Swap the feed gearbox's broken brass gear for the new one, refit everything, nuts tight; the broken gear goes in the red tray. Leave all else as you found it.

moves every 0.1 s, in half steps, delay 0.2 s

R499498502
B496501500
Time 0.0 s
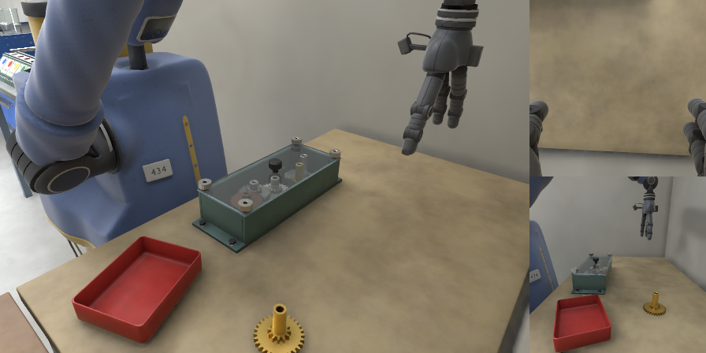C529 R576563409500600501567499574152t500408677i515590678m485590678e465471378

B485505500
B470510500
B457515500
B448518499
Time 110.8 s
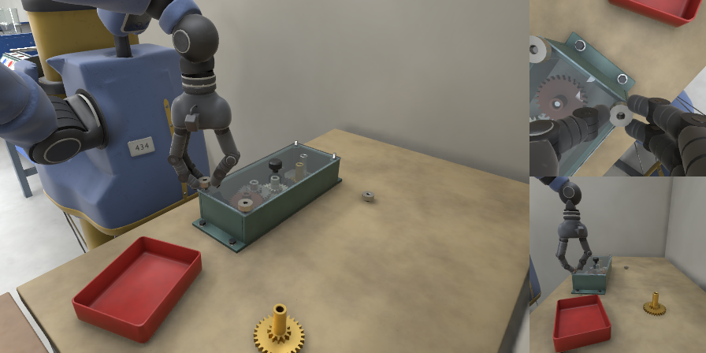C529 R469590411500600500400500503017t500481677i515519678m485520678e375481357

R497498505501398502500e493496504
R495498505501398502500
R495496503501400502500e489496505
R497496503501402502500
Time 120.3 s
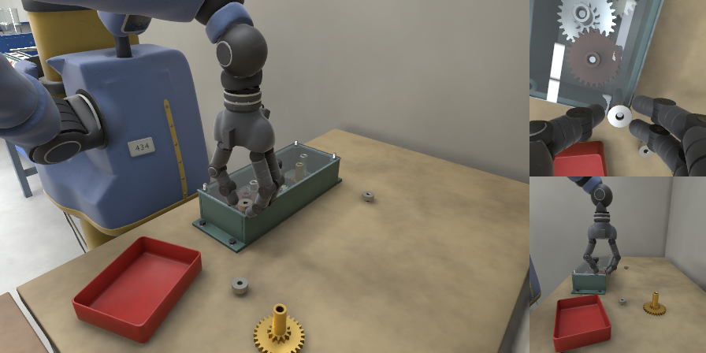C529 R489591392500600500586500449025t500475677i515523678m485522678e388486354

Rt500502499i500498499m500498499
Rt500506497i500494498m500494498
Rt500509496i500491497m500491497
R501496502500476500500t500515494i500487495m500487495
R499496502500436500500t500519492i500483494m500484494e498492507
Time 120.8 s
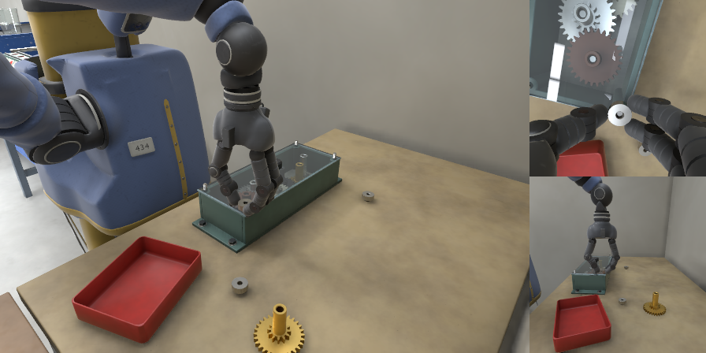C529 R489591392500600500586500449019t500478676i515520678m485519678e388486354

R499496502501410502500t500521491i500483493m500484493
R499496502501402502500t500524489i500480492m500482492e495488512
R501496502500402500500t500526488i500478491m500479491
R501494502500402500500t500528486i500477490m500478490e491488513
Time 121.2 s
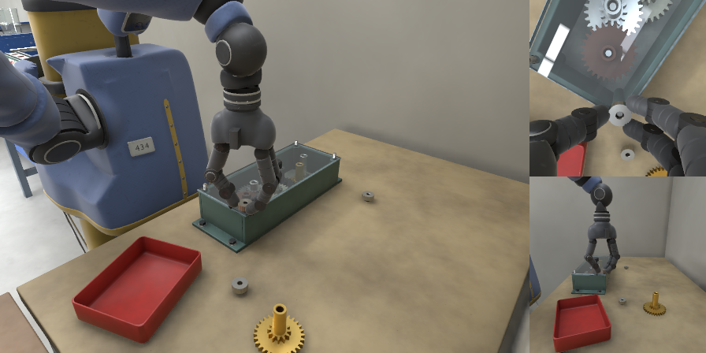C529 R489591392500600499599500484016t500480676i515518678m485517678e387485355

R501494502500400500500
R501496502501400502500e495486512
R501494502501402502500
R501494502500402500500e495484514
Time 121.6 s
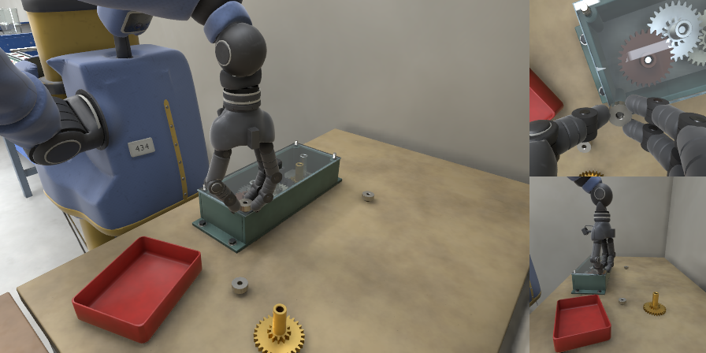C529 R489591391500600499585500553015t500480676i515518678m485517677e386482358

R501494502500402500500
R501494504500400500500e496486516
R503496503500400500500
R503494503500402500500e498484517
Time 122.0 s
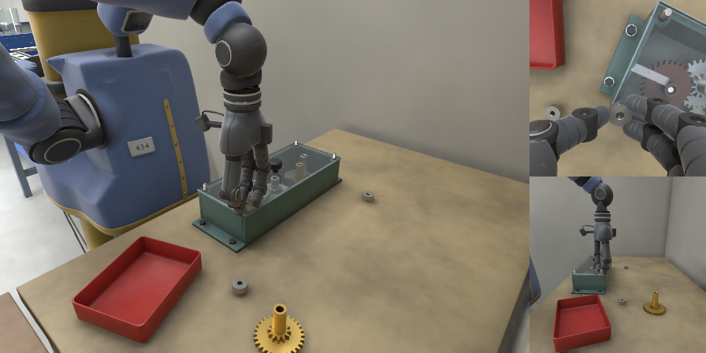C529 R490591391501600500529500596015t500480676i515518678m485517677e385479361

R503494503500402500500
R503494503500400500500e499484521
R501494504500400500500
R501494504500398500500e500482523
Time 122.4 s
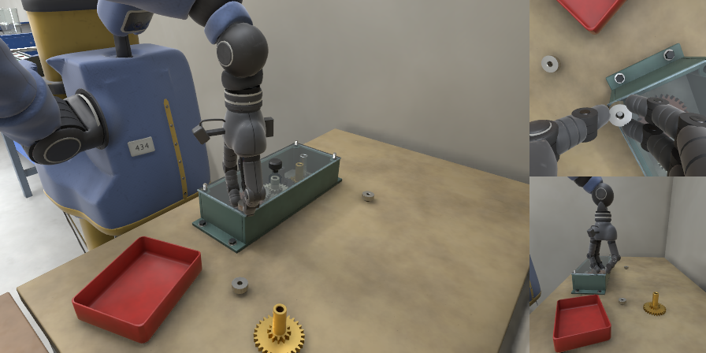C529 R490591391501600501460500591015t500480676i515518678m485517677e385476364

R501494504500398500500
R502494506500396500500e500482523
R502494506500396500500
R501494504500396500500e498482525
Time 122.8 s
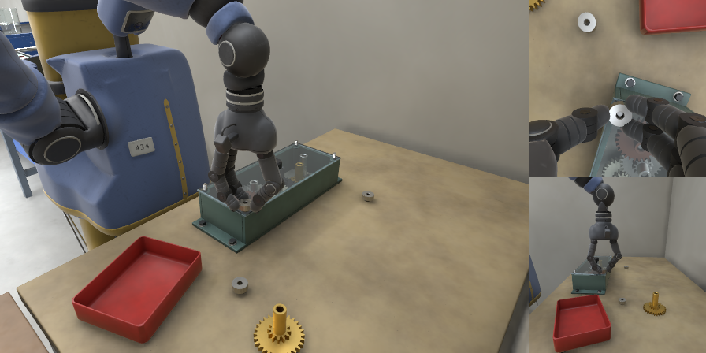C529 R491591392500600501409500541015t500480676i515518678m485517677e385472369

R501494504500398500500
R499494504500398500500e498482525
R499494504500396500500
R499494504500396500500e497480528
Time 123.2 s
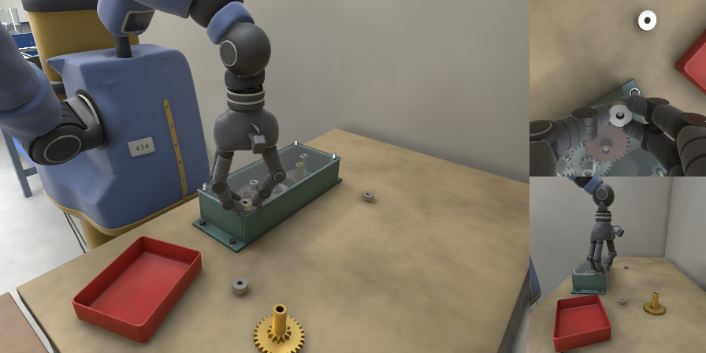C529 R491591392499600501405500468015t500480676i515518678m485517677e385468374

R499494504502396499500
R499494504502398499500e497482528
R499494502500398500500
R499494504500396500500
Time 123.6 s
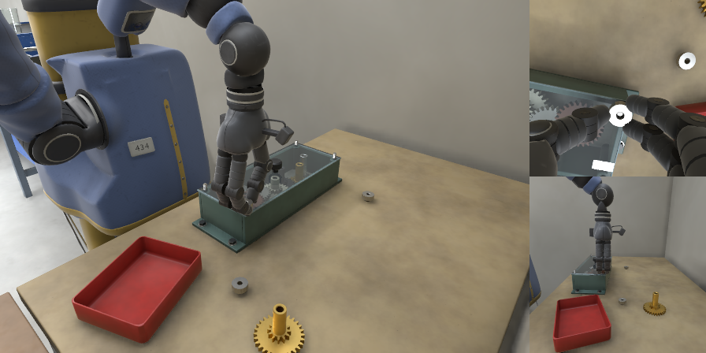C529 R490591393499600500453500412015t500481675i515518678m485517677e384464380

R499494502500396500500e499484529
R499494502500406500500t500519492i500483493m500484494
R499494504500444500500t500506498i500495499m500495499
R501494504500492500500t500499500i500501500m500501500e498516469
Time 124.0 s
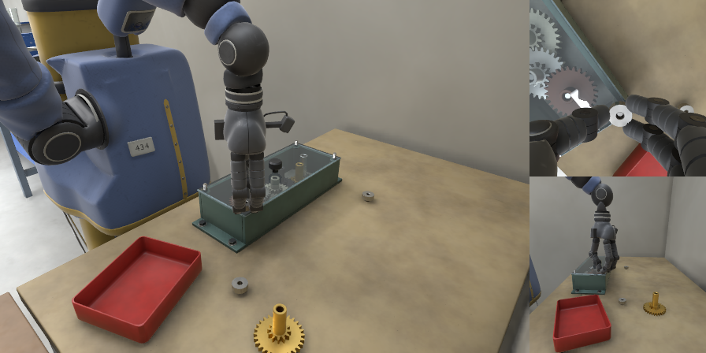C529 R490591392499600500525500403015t500480676i515518678m485517677e384460387

R503494503500544500500t500498500i500502500m500502500e501554409
R503496503500584500500t500497499i500502499m500502499e507588368
R502496501500602500500t500496500i500503500m500502499e511586382
R501496504500604500500t500497500i500503500
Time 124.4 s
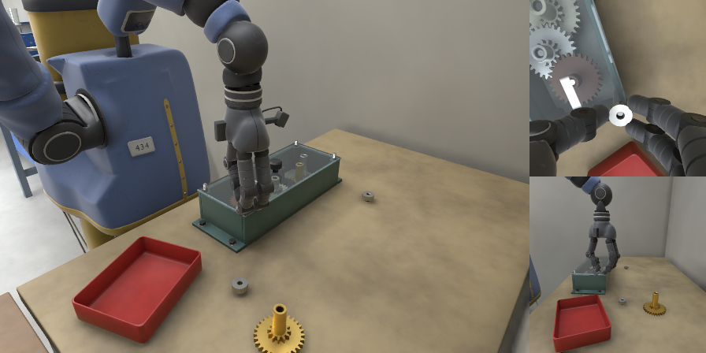C529 R490590393500600499543499410019t500479676i515520678m485520679e384463381

R502496506500602500500
R501498504500600500500i500502500m500503500
R502500499498598501500i500502500e507520480
R502500499498598501500
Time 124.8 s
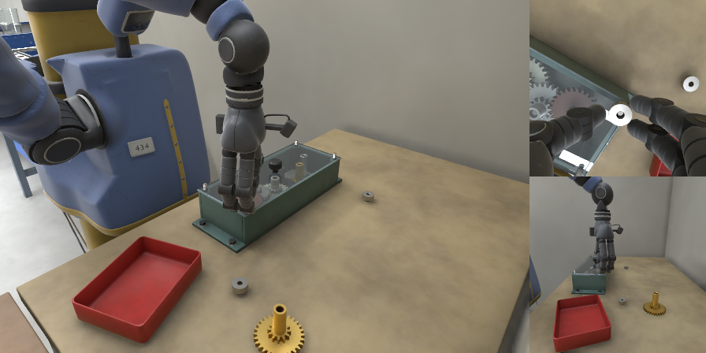C529 R490590393500600501465500406026t500475676i515523678m485523678e385476365

R502496501500600500500t500499501e504516483
R500496500500600500500
R500498500500598500500t500499501
R500500500498596501500t500499500e500508492
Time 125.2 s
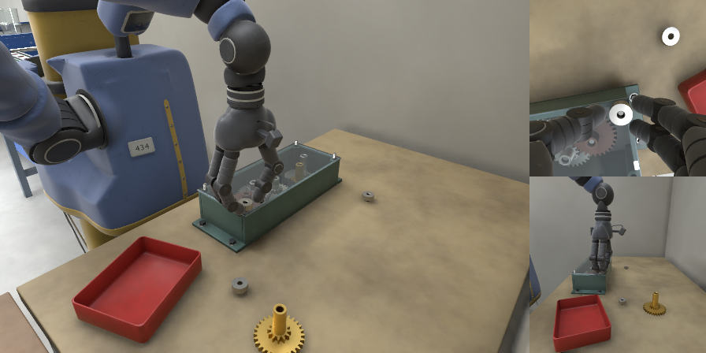C529 R491590392500600500417500444028t500475676i515525678m485525678e386479361

R500498500498594501500e498500501
R499496502498592501500m500501500
R499496502499594498500e500516484
R500498500499598498500
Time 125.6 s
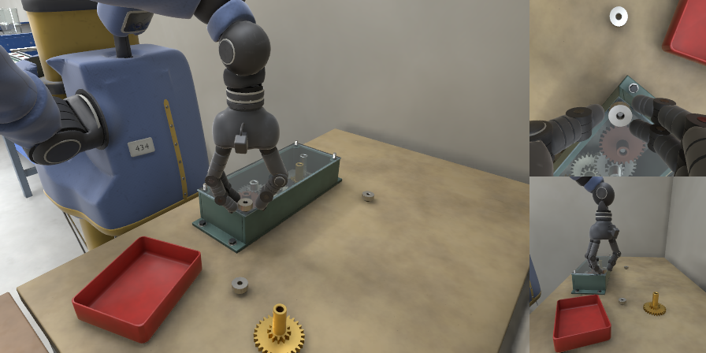C529 R491590391500600501401500512029t500473677i515525678m485525678e387481359

R498498501500600500500e502516483
R498498501498600501500
R499498502498598501500
R497498503500598500500e502518485
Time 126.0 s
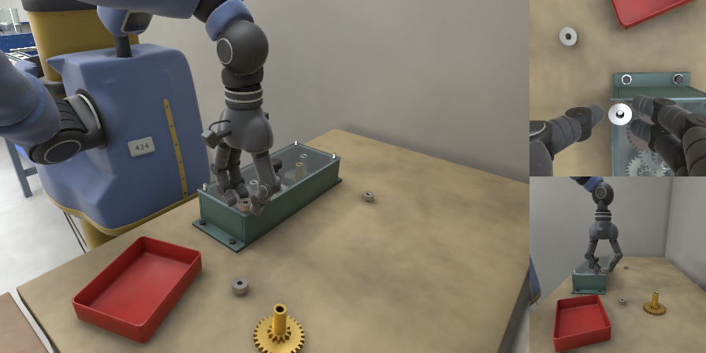C529 R490590391501600501431500573030t500473676i515525678m485526678e387484356

R497498503500598500500
R497496503498600501500e501512489
R499498504498600501500
R499498504500598500500e503516487
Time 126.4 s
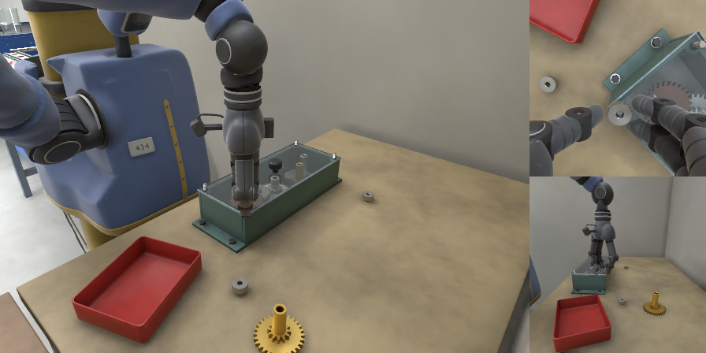C529 R490590391501600500505500600030t500473676i515525678m485526678e387487353

R497498505499598498500
R497496505498598499500e501514487
R499498504500596500500e506510490
R501500504500596500500t500505500i500495500m500494500e502500499
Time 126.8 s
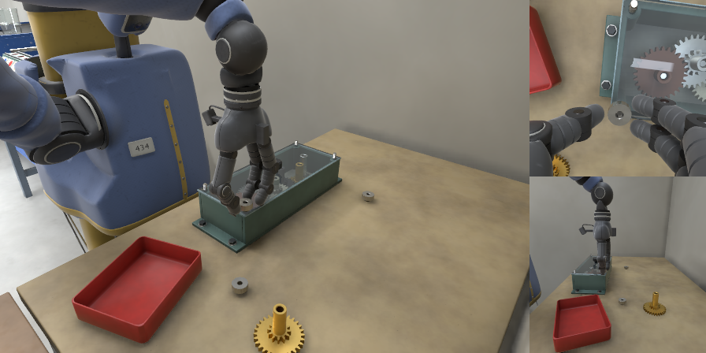C529 R489590391500600500570500572030t500473676i515525678m485526678e388490351

R499500504500596500500m500490500e500502500
R500500506498592501500t500505500i500495500m500496500
R499498504500560500500t500505500i500495500
Rt500501500i500499500m500498500
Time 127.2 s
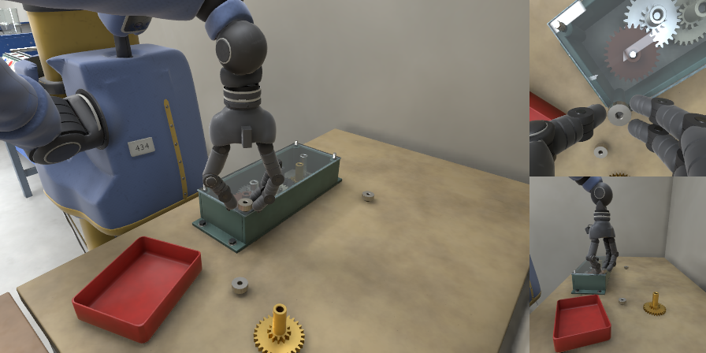C529 R489590392500600500599500510023t500476676i515522678m485521678e389490351

Rt500510496i500493497m500489497
Rt500517492i500487494m500483494
R501498502498494501500t500518492i500486494m500483493
R501496502500460500500t500514494i500489496m500486495e495494503
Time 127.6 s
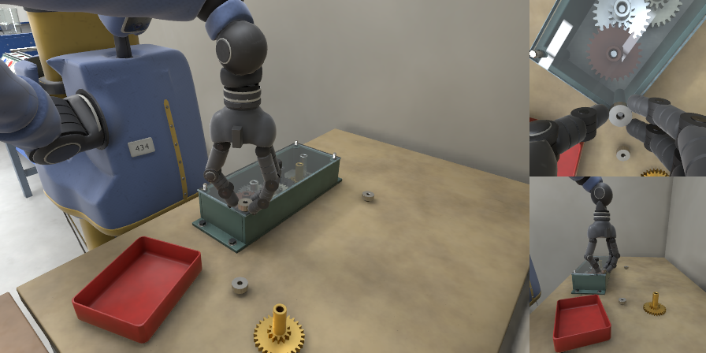C529 R489590392500600500599500484019t500479676i515519678m485521678e389491350

R500496500500422500500t500511495i500492497m500489496
R500496500500404500500t500510496i500493498m500490497e489490507
R500496500500402500500t500511496
R500496500500402500500m500489496e491490506
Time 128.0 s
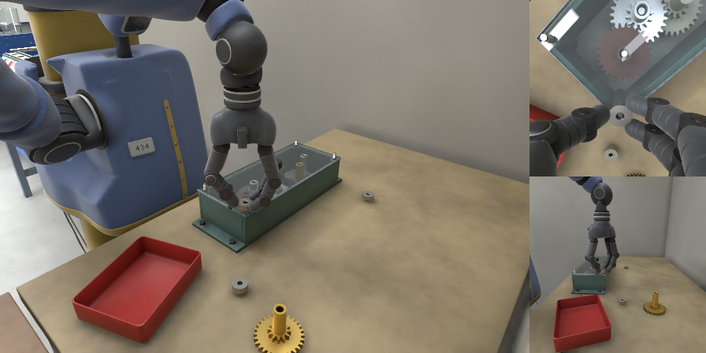C529 R489590392500600500599500512017t500480676i515518677m485519678e389490351

R502496499500400500500i500492497
R502496499500400500500e494488510
R502498501501400502500t500510496i500492497m500490496
R502496501501400502500i500493498m500490497e497488511
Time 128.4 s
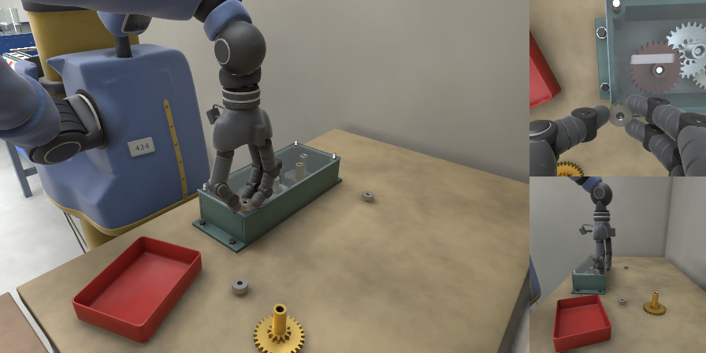C529 R489590391501600499568500574017t500480676i515518678m485519678e388488352

R504496501500400500500
R503496503500400500500m500491497e493486512
R503496503500400500500
R503496503500400500500e497486513
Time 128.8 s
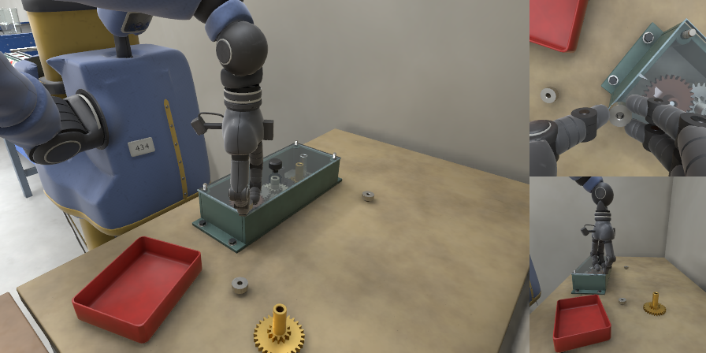C529 R490590391500600500502500600017t500479676i515519678m485519678e387485355

R503496503500402500500
R503496505500402500500e497486513
R503496505500402500500
R502496506500400500500e496486516
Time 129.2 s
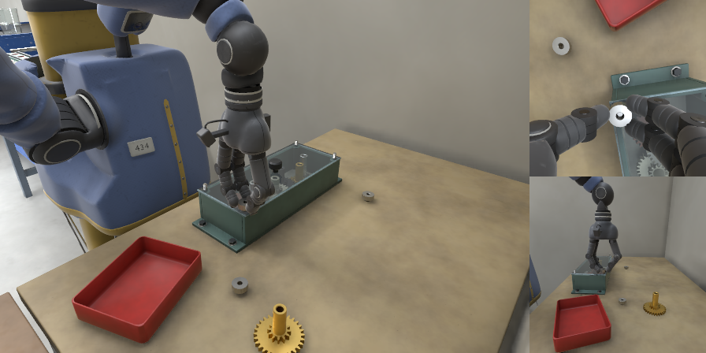C529 R490590391500600500435500576017t500479676i515518678m485519678e386482358

R502496506500400500500
R502496506500400500500e496484517
R500496506502400501500
R500496506501400502500e496484517
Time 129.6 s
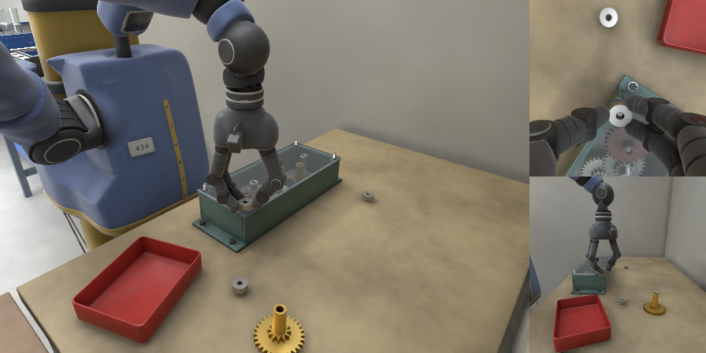C529 R491590392500600500401500515017t500480676i515519678m485519678e386478362

R500498506500402500500
R498496507500402500500e495482520
R497496505502400499500
R497496505502400499500e495482520
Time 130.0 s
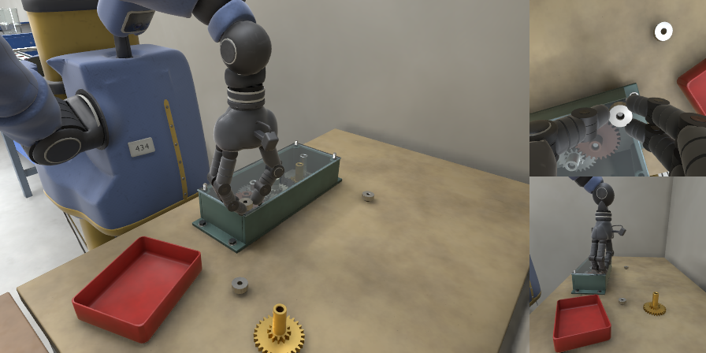C529 R491590392500600500416500446017t500480676i515519678m485520678e386475366

R497496505500400500500
R497496505500402500500
R497496503501402502500e497486519
R496496501501400502500t500509497m500490496
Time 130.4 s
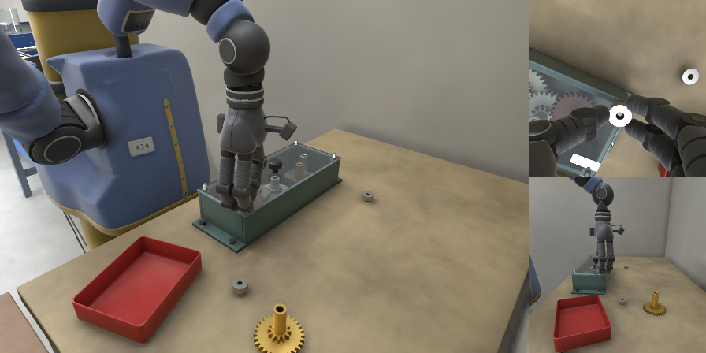C529 R490590392500600500472500404017t500480676i515519678m485520678e385470371

R497496503500410500500t500506498i500495498m500493498
R497498503500446500500t500502499i500499499m500498499
R499496502500492500500t500499500i500501500m500501500e500516477
R501496502500544500500t500498500i500502500m500502500e508552434
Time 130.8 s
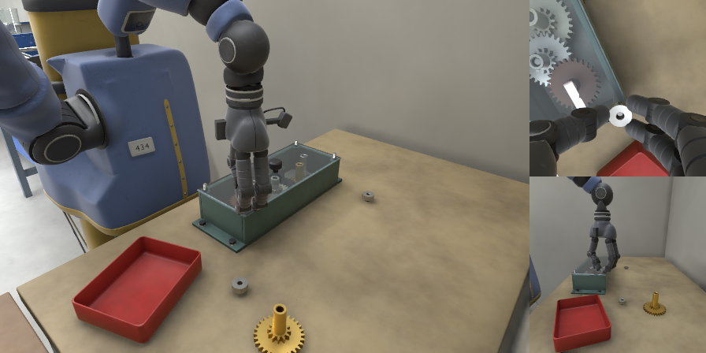C529 R490590393499600500541500409017t500479676i515519678m485520678e384467375

R501496502500582500500t500497500i500503500m500503500e510558427
R502498501500598500500t500496500i500503500m500503500
R503496505498598501500i500503500
R503496505498598501500i500503500m500502500e508518481
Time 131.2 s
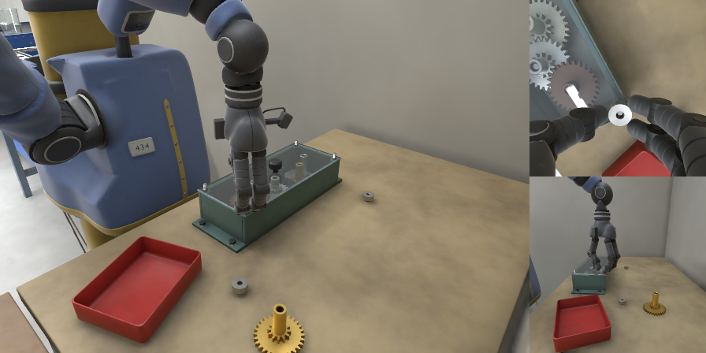C529 R490590392500600500528500404021t500478676i515521678m485522678e385475366

R502498501498598501500
R502498499500600500500e503520479
R502498499499600498500t500499501
R502498501498598499500e500514485
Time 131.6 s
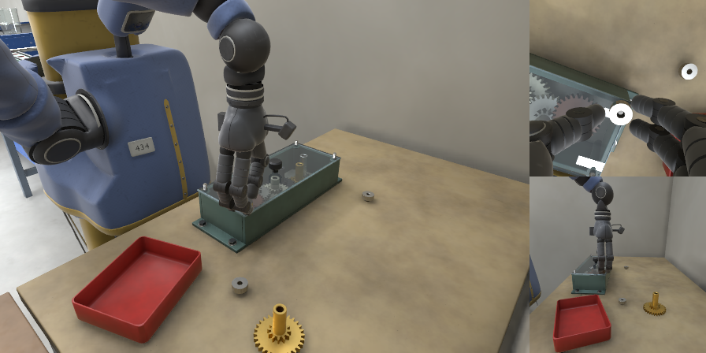C529 R490590393499600500450500413028t500474676i515525678m485525678e386479362

R501498502498596501500e501502498
R501498502500594500500
R500498500500592500500e500512485
R499500498500596500500
